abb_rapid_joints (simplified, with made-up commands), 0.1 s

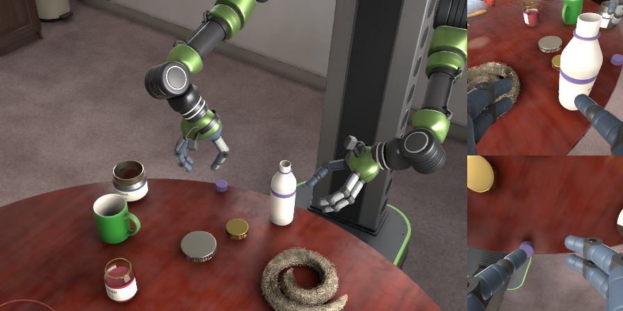R joints 3 17 59 34 -96 60, 524 -189 108, 0 -2 -100, 41 -91 2, 42, tips 0 -29 144, 12 30 146, -12 30 146. L joints 8 -4 68 62 -82 -12, 476 88 112, 65 -57 -50, -71 -68 -15, 69, tips 0 42 145, 12 -44 147, -12 -44 147. Torso joints 816. Camera 1340 385 950, -66 -40 -63, -51 86 0
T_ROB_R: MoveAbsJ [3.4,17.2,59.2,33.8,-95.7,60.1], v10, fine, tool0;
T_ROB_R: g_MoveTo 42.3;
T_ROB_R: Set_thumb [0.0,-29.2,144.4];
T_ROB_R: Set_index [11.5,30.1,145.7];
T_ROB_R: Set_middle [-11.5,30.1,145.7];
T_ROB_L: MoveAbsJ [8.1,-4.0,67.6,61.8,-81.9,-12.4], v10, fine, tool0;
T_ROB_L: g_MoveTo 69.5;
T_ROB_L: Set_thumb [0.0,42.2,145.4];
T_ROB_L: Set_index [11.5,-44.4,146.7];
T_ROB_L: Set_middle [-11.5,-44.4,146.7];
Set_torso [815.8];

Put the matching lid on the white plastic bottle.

T_ROB_R: MoveAbsJ [3.6,8.8,66.8,39.5,-82.4,76.4], v400, fine, tool0;
T_ROB_R: g_MoveTo 29.7;
T_ROB_R: Set_thumb [0.0,-26.1,143.7];
T_ROB_R: Set_index [11.5,26.1,144.9];
T_ROB_R: Set_middle [-11.5,26.1,144.9];
T_ROB_L: MoveAbsJ [-3.1,-11.2,62.2,92.1,-61.8,-28.5], v1500, fine, tool0;
T_ROB_L: g_MoveTo 78.6;
T_ROB_L: Set_thumb [0.0,48.3,144.9];
T_ROB_L: Set_index [11.5,-47.2,146.9];
T_ROB_L: Set_middle [-11.5,-47.2,146.9];
